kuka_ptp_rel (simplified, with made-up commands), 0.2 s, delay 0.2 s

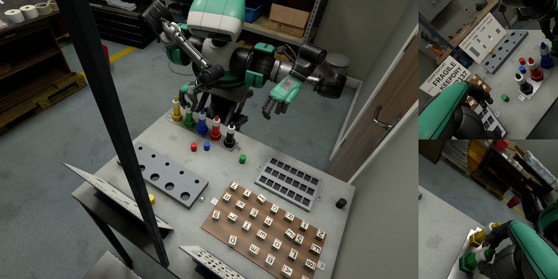R joints 154 -3 -117 89 138 -107 173, 408 9 967, 1 0 -100, -21 -98 -1, 20, tips 16 30 124, 24 65 125, 7 64 125, -10 43 56, -22 42 51. L joints 149 97 -88 123 108 -93 8, 386 340 1062, 0 0 -100, -91 42 0, 47, tips 15 -16 125, 24 -78 126, 7 -77 125, -10 -40 66, -21 -39 60. Torso joints 138. Base. Camera 1084 399 1639, -61 -26 -75, -43 90 3

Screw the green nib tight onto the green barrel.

R: PTP_REL {A1 -1.07, A2 0.82, A3 1.52, A4 0.56, A5 -2.11, A6 -0.86, A7 -1.24}
R: GRIP(22.2)
R: SET_thumb({thumb_x -1.0, thumb_y -8.9, thumb_z 1.7})
R: SET_index({index_x 0.6, index_y 4.9, index_z 0.8})
R: SET_middle({middle_x 0.6, middle_y 4.7, middle_z 1.0})
L: PTP_REL {A1 0.05, A2 -0.08, A3 0.05, A4 -0.06, A5 0.03, A6 -0.05, A7 0.03}
L: GRIP(46.1)
